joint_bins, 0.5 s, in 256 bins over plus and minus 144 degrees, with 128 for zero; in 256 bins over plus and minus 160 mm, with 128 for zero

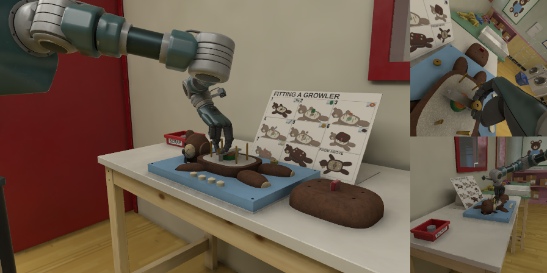R joints 67 58 -85 100 58 -111 153, 462 -350 71, 0 -2 -100, -35 -94 2, 17, tips 13 30 125, 24 60 125, 6 63 126, -10 43 56, -22 42 51. Torso joints 752. Base. Camera -390 -808 308, 84 51 -20, 51 -86 -2

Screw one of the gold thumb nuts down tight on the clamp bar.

130 131 124 133 123 133 119 65 125 113 131 129 134 129 129 136 131 128 128 128 128 128 128 128 128 128 128
